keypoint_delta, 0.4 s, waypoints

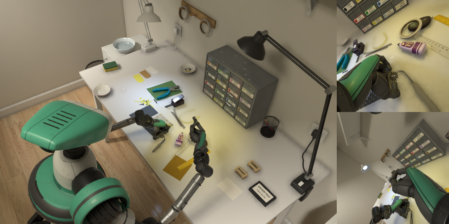R 83 1009 886, -72 -2 70, 70 -4 72, 0, tips 33 78 94, 29 106 124, 5 40 64, -10 37 59, -22 37 54. L -36 1285 1062, 9 99 -12, -77 -1 -64, 21, tips 16 -22 106, 17 -72 107, 6 -44 75, -10 -40 66, -21 -39 60. Camera 1280, 0 72 70, 100 0 0

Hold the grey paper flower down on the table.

R500500500t500500500i501504498m500500500r500499501l500500500 L500503500503500503495500497t501496501i500504501m499500499r500501499l500500500
